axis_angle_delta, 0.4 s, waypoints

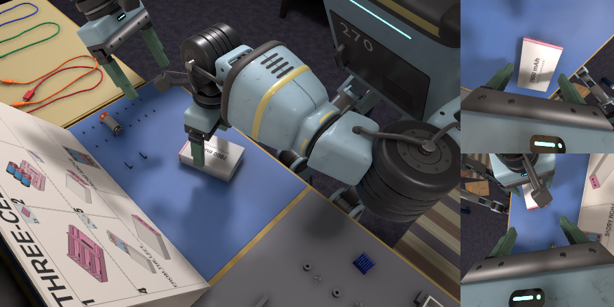R 559 -153 167, -23 42 -88, 87 49 1, 88. L 495 -40 54, 1 0 -100, -87 -50 0, 90. Camera 731 326 595, -37 -48 -80, -82 57 4

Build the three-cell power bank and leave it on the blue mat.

right position: 0.0 0.0 0.0
left position: -1.8 3.1 5.3; rotation: -0.66 0.67 0.35 0.1
